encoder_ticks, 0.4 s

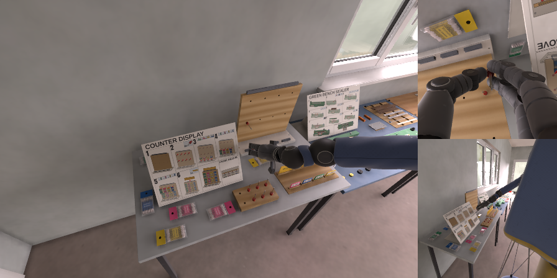R joints 82 68 -116 128 -9 -46 26, 722 -283 929, 75 19 -64, -4 97 24, 0, tips 0 -12 177, 15 8 178, -15 10 179. Torso joints 778. Base. Camera 136 -15 1597, 71 -5 -70, -8 -100 -1
2979,2818,732,3506,1945,1522,2346,0,0,-12,177,15,8,178,-15,10,179,778,0,0,2048

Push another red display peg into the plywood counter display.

2860,2830,726,3395,2380,1668,2011,0,0,-8,176,15,7,177,-15,7,178,779,0,0,2048
